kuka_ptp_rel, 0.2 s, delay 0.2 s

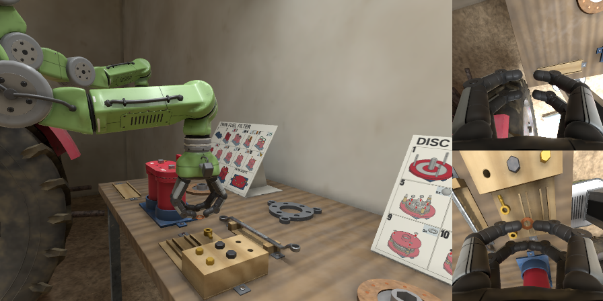R joints 2 -15 45 67 140 119 -32, 461 -212 877, 1 0 -100, -98 19 -1, 15, tips 18 -15 131, 18 15 131, -18 6 130, -18 -6 130. L joints 30 15 54 38 51 -136 97, 528 458 1032, 0 0 -100, -24 -97 0, 15, tips 19 15 131, 18 -16 131, -18 -15 131, -18 16 131. Torso joints 834. Base. Camera 195 -734 1109, 54 83 -14, 84 -54 2

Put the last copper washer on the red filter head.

R: PTP_REL {A1 -2.56, A2 0.93, A3 -0.48, A4 2.15, A5 -2.41, A6 3.50, A7 15.77}
R: GRIP(0.0)
L: PTP_REL {A1 0.03, A2 -0.10, A3 0.10, A4 0.05, A5 0.05, A6 -0.05, A7 0.01}
L: GRIP(15.1)
